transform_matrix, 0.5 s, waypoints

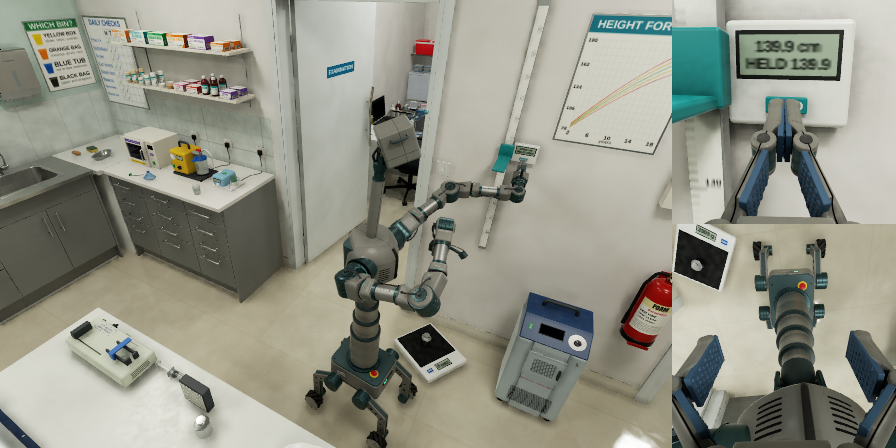R 312 34 1171, 0 0 -100, 0 -100 0, 96. L 418 830 1395, -19 90 39, 98 21 -2, 0. Base. Camera 668 -1205 2186, -49 69 -54, 82 58 0
right matrix: 1.000 0.000 -0.002 0.312 0.000 -1.000 -0.004 0.034 -0.002 0.004 -1.000 1.171; gripper: 0.096
left matrix: 0.097 0.977 -0.188 0.418 -0.378 0.211 0.901 0.830 0.920 -0.017 0.390 1.395; gripper: 0.000
base: 0.000 0.000 0.000

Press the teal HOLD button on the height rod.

right matrix: 1.000 0.000 -0.002 0.312 0.000 -1.000 -0.003 0.033 -0.002 0.003 -1.000 1.171
left matrix: 0.034 0.999 -0.027 0.444 -0.385 0.038 0.922 0.741 0.922 -0.021 0.386 1.341; gripper: 0.040
